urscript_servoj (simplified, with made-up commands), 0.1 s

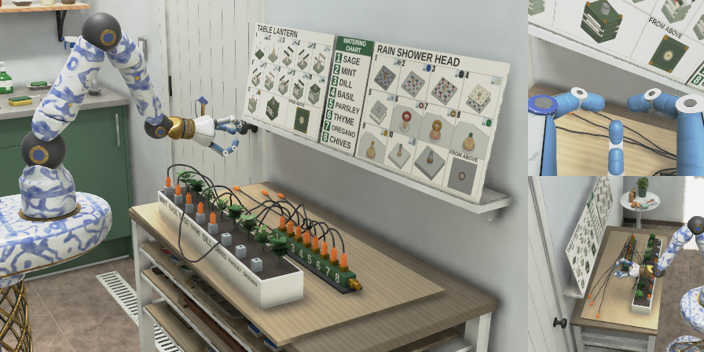R joints 28 24 32 135 12 -56 79, 622 -28 1102, 97 -11 -21, -14 -98 -11, 30, tips 0 -23 133, 20 11 132, -20 12 133. Torso joints 576. Base. Camera -369 -1752 1623, 50 81 -31, 85 -53 0
servoj([0.4939, 0.4238, 0.5500, 2.3591, 0.2087, -0.9806, 1.3796])
rq_move(201)
set_thumb([0.000, -0.023, 0.133])
set_index([0.020, 0.011, 0.132])
set_middle([-0.020, 0.012, 0.133])
set_torso([0.576])
set_base([0.000, 0.000, 0.0000])

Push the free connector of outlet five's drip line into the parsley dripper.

servoj([0.3643, 0.4927, 0.5657, 2.2320, 0.5165, -0.8898, 1.2883])
set_thumb([0.000, -0.024, 0.133])
set_index([0.020, 0.012, 0.133])
set_middle([-0.020, 0.011, 0.133])
set_base([0.000, 0.000, 0.0001])
